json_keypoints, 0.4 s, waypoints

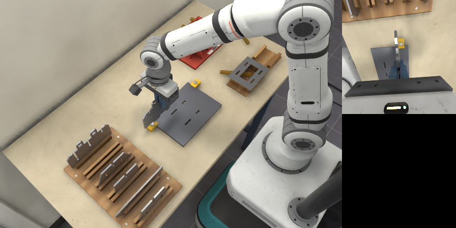R 457 181 108, -5 1 -100, 100 -2 -5, 5. Camera 71 586 928, 35 -41 -85, -76 -64 0
{"arm": {"points": [463.3, 179.8, 227.6, 444.6, 181.5, 108.4, 469.5, 181.1, 107.1]}}

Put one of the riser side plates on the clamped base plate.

{"arm": {"points": [455.0, 112.3, 214.9, 436.3, 113.2, 95.9, 456.5, 112.8, 94.5]}}
